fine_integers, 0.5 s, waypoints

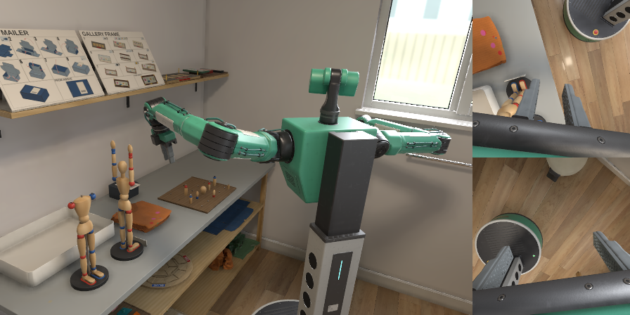R 419 -458 279, 0 0 -100, 0 -100 0, 110. L 160 616 432, 8 -22 -97, -93 -36 0, 31. Base. Camera -1159 783 927, 89 -30 -34, -30 -95 6
41889,-45769,27915,-31408,-3,34,11000,15994,61612,43243,24608,-16963,2926,3133,0,0,0

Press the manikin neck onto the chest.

41939,-45725,27936,-31411,-3,47,11000,31338,50664,34266,25952,-14332,3954,3133,-2,3,-1
